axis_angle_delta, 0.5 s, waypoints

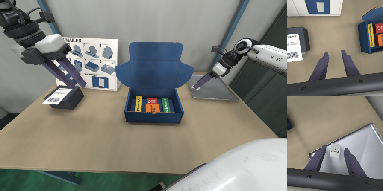R 464 -554 50, 38 18 -91, 42 -91 0, 56. L 551 60 183, 8 -23 -97, -47 -86 17, 40. Base. Head -25 42. Camera 145 -36 417, 67 -32 -67, -43 -90 0

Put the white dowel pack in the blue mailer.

right position: 0.1 0.0 -2.4; rotation: -0.23 -0.12 -0.96 0.5; gripper: 1.6
left position: 0.0 0.0 0.0; rotation: 0.19 0.18 0.97 0.6; gripper: 3.9
base: 0.0 0.0 0.0
head: 0.1 0.0
